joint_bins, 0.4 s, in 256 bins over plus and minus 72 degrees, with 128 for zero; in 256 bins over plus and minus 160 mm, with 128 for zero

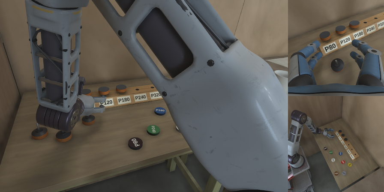R joints -35 41 125 -117 59 -97, 839 159 92, 84 -35 -41, -43 -90 -10, 82, tips 18 -49 147, 18 49 147, -18 49 147, -18 -49 147. Torso joints 439. Camera 223 207 465, 79 -35 -50, -38 -92 6

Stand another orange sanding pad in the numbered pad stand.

126 131 127 129 130 122 166 128 128 128 128 128 128 128 128 128 128 128 128 128
